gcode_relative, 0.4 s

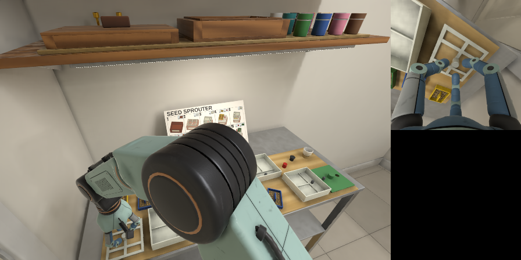R 408 332 58, 0 0 -100, -2 100 0, 30, tips 0 -23 147, 20 11 146, -20 11 146. Base. Head -16 34. Camera 60 186 662, 80 -23 -56, -28 -96 0

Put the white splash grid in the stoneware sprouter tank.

G91 G1 X0.1 Y0.6 Z-19.1 A0.0 B0.0 C0.0 S30.1
